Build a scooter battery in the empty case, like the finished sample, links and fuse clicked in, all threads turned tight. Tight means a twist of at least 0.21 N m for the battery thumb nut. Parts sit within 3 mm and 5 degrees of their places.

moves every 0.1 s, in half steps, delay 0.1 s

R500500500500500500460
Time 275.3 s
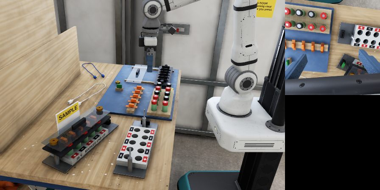C529 R509605502499600500503500400110e599524515

R507510505500502500460
R516526515500504500460
R531546528500508500460
R542564537500510500460
R549574542500512500460
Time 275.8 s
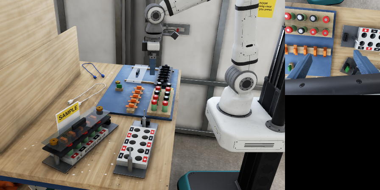C529 R513612506499600500498500400083e601524515

R549578544500514500463
R549578544500514500500
R551578543500512500500
R545576540500510500500
R538572533501510501500
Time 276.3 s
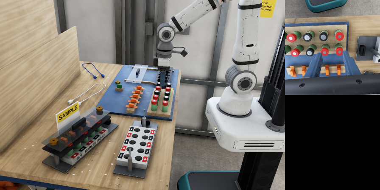C529 R527634518499600499487499401042e605524517

R526560522
R515544513501504499500
R505526506
hold
hold
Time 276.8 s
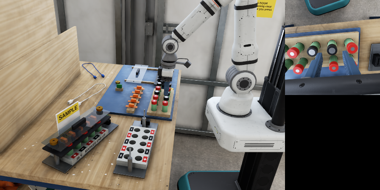C529 R531646522499600500482500402042e601524518

hold
R500502500
R501514501
R501528501
R499536501
